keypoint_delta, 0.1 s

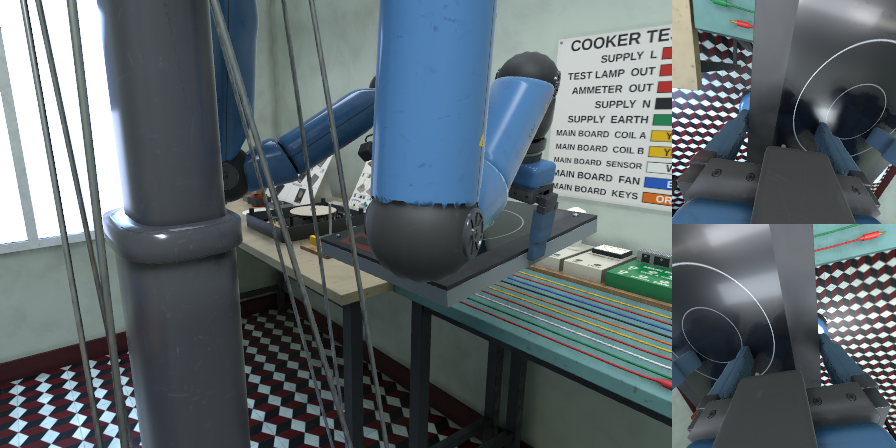R 249 191 671, 1 98 19, 57 15 -81, 94. L 137 191 836, 18 98 -7, 54 -16 -82, 94. Base. Camera 412, 0 24 97, 100 2 0

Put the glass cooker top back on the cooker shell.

R489494504500498501496501510 L500494490501498497502501496 B500500500
